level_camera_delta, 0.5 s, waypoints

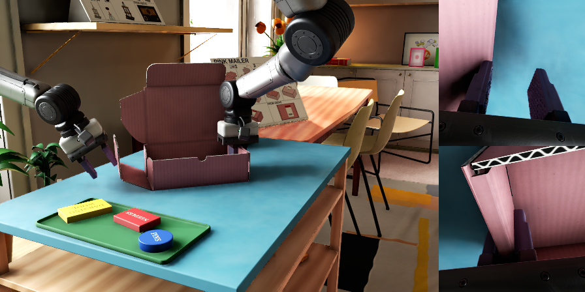R 48 309 1066, 1 100 0, -96 1 -29, 9. L -275 294 969, 47 87 14, -83 49 -25, 44. Base. Camera 341, 0 25 97, 100 0 0

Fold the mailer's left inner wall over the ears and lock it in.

R498500499500500501491 L565470520506500479501
